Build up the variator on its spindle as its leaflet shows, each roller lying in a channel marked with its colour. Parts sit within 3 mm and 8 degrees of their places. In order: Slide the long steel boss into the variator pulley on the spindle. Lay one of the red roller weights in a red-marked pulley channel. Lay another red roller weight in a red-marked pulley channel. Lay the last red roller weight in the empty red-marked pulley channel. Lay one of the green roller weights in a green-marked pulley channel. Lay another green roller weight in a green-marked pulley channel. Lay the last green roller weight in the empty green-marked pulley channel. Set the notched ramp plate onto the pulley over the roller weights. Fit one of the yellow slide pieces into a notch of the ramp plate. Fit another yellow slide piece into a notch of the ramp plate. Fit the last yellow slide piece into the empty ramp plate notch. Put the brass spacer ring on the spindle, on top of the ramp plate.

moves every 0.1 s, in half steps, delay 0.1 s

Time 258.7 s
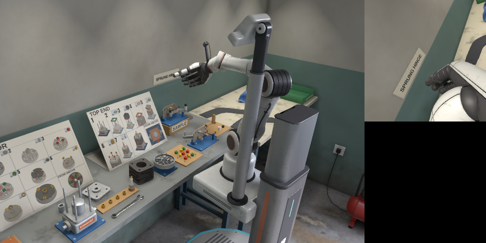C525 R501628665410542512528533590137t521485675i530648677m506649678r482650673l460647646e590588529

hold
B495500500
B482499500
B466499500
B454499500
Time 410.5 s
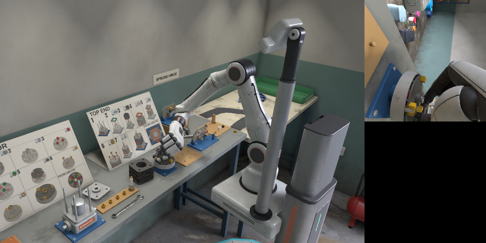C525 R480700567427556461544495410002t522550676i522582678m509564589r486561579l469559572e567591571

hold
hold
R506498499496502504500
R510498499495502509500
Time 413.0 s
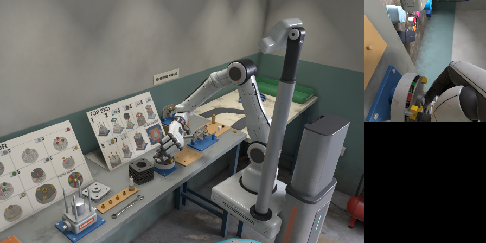C525 R481701567428559463543495410002t521550676i522583678m509564589r486561579l469559572e567590570

hold
hold
hold
Rt501504499i501495499
Rt500499500i500499500
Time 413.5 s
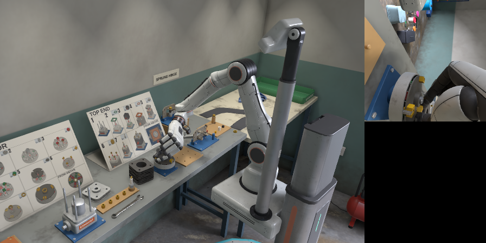C525 R480700567428559463543495410002t522550676i522583678m509564589r486561579l469559572e567590569

Ri500501500
Rt500499500i500501500
Rt500498500i499502500
Rt500497500i499503500
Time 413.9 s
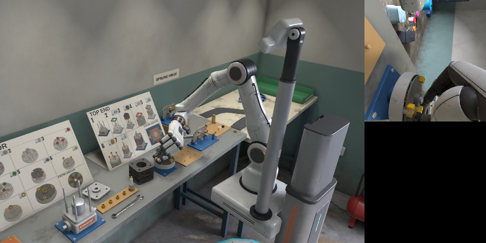C525 R480700567428559463543495410005t521549676i522585678m509564589r486561579l469559572e567590569

hold
hold
hold
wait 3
R502482500r501500500l499500500
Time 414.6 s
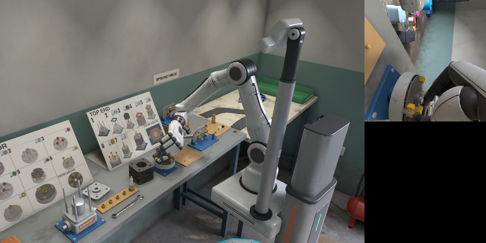C525 R480700567428559463543495410009t521546676i522587678m509564589r486561579l469559572e567590569

R502454500
R502450500m500500503r500499502l500499502
R502474500m500498510r499499506l502497507
Rt500499500m500499507r499498505l501498505
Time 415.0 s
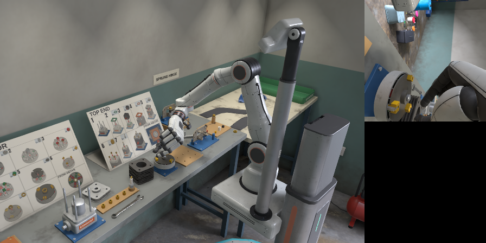C525 R480693567428559463543495410009t521546676i522588679m509564591r486561581l468558573e571588567

Ri500500499m500497507r500497509l501498508
Rm499498506
Rt500498501i500504501r500500503l501499503
Rt500486503i499518504r500500501l501500501
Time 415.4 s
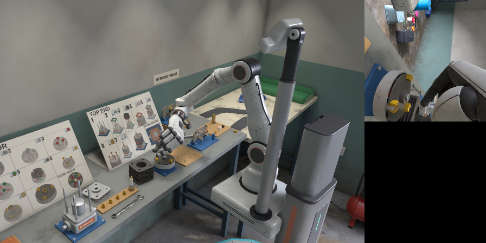C525 R480693567428559463543495410009t521544676i522589678m509560602r486558591l469555582e571588566

Rt500466504i498539503m500501502r500500501
Rt500455501i499545499m500501502r500500502l500500502
Rt501457496i501539494m500501503r500500503l500500502
Rt500473495
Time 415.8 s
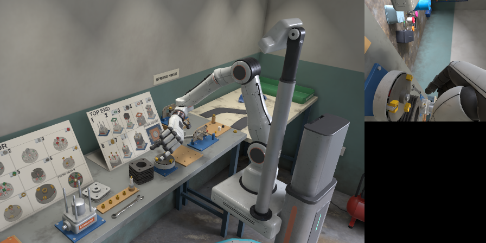C525 R480693567428559463543495410073t521504680i520634680m509561604r486558592l469555584e571588567

hold
hold
hold
hold
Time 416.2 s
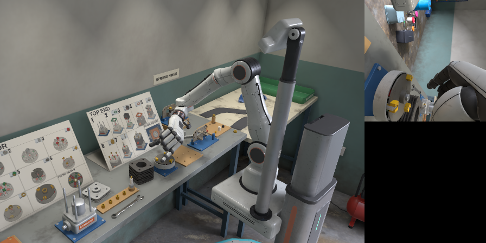C525 R480693567428559463543495410097t521485675i522644678m509562606r486558594l469555585e571588567

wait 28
R517484514500504498500t500507501i499499500
R535470533501508494500t500513501i499493500
R557464553503514490500t500515501i500491500
R572464568503520488500t500513500i500491499
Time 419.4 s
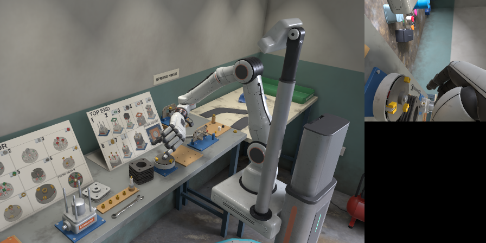C525 R484690571428560465540494409087t521492676i521639679m509562606r486558594l469555585e574587565

R581462575505524488500t500512500i500491499
R581462577505524486500t500512500i500489500
R581464577507524483500t500512500i500488500
R579466579507526483500t500511500i500487500
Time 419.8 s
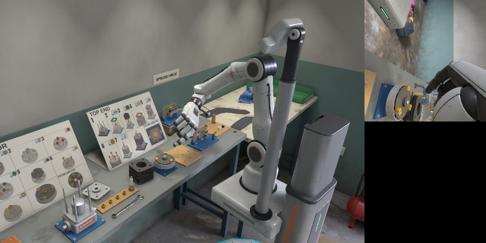C525 R500682587430568479524494403063t521509677i521626678m509562606r486558594l469555585e585583560

R582476581504526482500t500509496i500488493
R582486583500526480500t500509490i500488485
R580498585498526478500t501510482i502488480
R580504583496524476500t500505488i502490487
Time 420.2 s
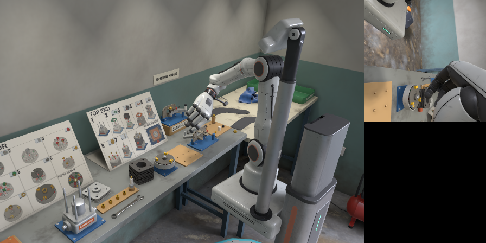C525 R518677606436577493504494400040t521524672i521607670m509562606r486558594l469555585e591582557

R582508585496524476500t501503491i501496494
R580508585496524476500t502507494i501498499
R580508585496522476500t501505496i500497500
R580508587498520476500
